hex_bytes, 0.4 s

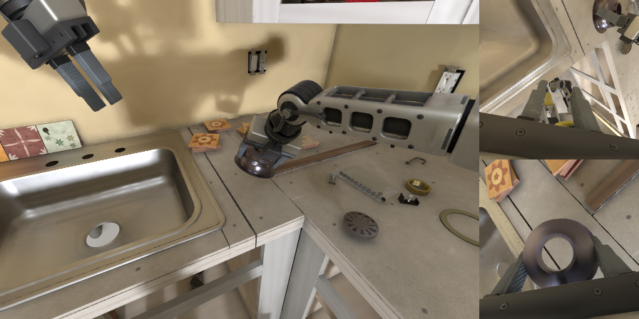R 47 292 452, -27 83 48, 94 33 -4, 82. L -215 105 334, 39 92 1, 88 -37 -31, 34. Camera 1320, 0 55 84, 100 0 0

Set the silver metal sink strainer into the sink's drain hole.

7C272E6D2A56719A6762682088C9264AE9587B3B03
